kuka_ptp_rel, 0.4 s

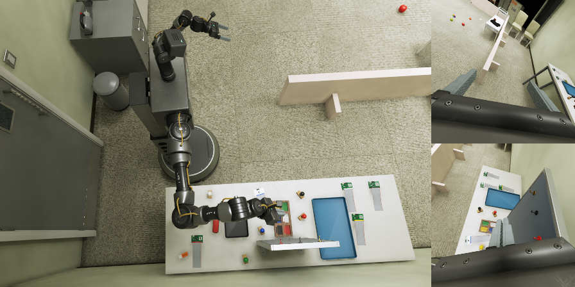R joints 76 93 -51 100 -69 -8 -106, 496 -666 499, 72 -13 -68, 19 -91 37, 2. L joints -24 33 56 135 -66 -18 -92, 396 485 329, 90 -11 -41, 0 -97 26, 110. Torso joints 873. Base. Camera 212 -705 1754, 2 31 -95, 99 -11 -2

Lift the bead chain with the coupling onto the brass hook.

R: PTP_REL {A1 -0.58, A2 -5.35, A3 0.50, A4 -4.11, A5 0.05, A6 -11.25, A7 -2.85}
R: GRIP(0.0)
L: PTP_REL {A1 0.10, A2 0.04, A3 -0.12, A4 -0.14, A5 0.00, A6 -0.06, A7 -0.06}
